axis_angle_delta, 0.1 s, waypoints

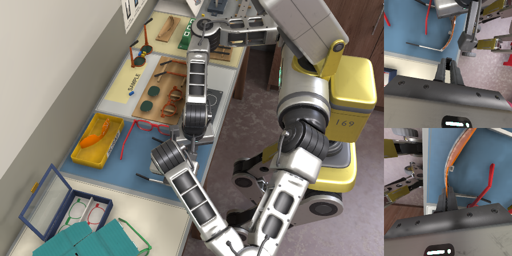R 332 96 33, 7 -17 -98, 94 35 0, 2. L 337 247 121, -3 -38 -93, -100 9 0, 12. Base. Camera 202 827 1040, 11 -63 -77, -98 -18 1

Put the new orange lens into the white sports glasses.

right position: 0.1 0.1 -0.8; rotation: -1.00 -0.02 -0.01 1.2; gripper: 0.0
left position: 0.0 0.0 0.0; rotation: -0.96 -0.27 0.03 0.2; gripper: 0.0
base: 0.0 0.0 0.0
